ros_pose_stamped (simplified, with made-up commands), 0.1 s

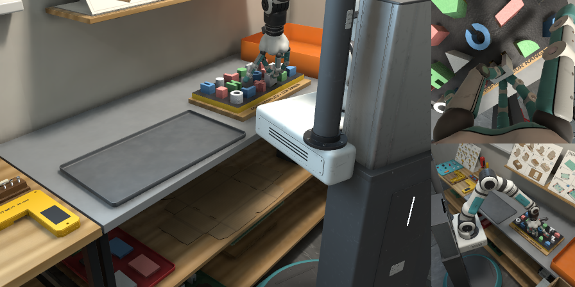R 550 -108 869, 13 -11 -99, -93 -36 -8, 9, tips 0 -13 147, 108 -35 134, 7 10 147, -8 10 147, -109 -35 133. Base. Camera -677 764 1410, 78 -41 -48, -47 -88 -2
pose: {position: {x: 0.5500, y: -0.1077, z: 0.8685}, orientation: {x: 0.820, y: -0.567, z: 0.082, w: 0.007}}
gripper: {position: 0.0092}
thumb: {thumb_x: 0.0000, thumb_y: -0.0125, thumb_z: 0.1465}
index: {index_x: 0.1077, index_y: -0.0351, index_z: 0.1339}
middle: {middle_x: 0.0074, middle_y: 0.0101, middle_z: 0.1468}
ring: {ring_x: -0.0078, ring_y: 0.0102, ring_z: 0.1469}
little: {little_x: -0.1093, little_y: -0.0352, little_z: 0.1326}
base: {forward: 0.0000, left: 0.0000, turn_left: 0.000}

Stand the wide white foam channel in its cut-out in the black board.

pose: {position: {x: 0.5481, y: -0.1067, z: 0.8669}, orientation: {x: 0.820, y: -0.566, z: 0.083, w: 0.008}}
gripper: {position: 0.0000}
thumb: {thumb_x: 0.0000, thumb_y: -0.0102, thumb_z: 0.1452}
index: {index_x: 0.1072, index_y: -0.0348, index_z: 0.1341}
middle: {middle_x: 0.0062, middle_y: 0.0078, middle_z: 0.1456}
ring: {ring_x: -0.0068, ring_y: 0.0080, ring_z: 0.1459}
little: {little_x: -0.1091, little_y: -0.0351, little_z: 0.1329}
base: {forward: 0.0001, left: -0.0001, turn_left: 0.000}
